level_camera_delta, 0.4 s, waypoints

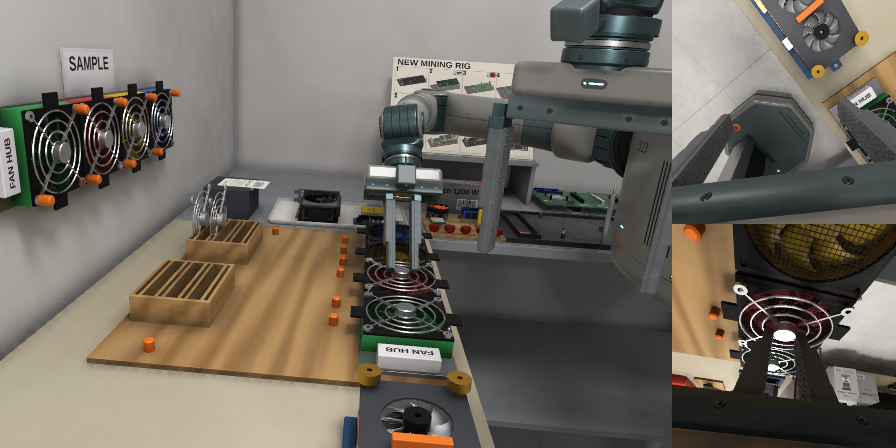R 127 314 797, 1 79 -61, 100 1 2, 26. L 216 159 446, 0 100 0, -84 0 55, 128. Base. Camera 385, 2 30 95, 100 -6 0

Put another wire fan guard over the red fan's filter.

R500506501500500500474 L500500500 B500500500
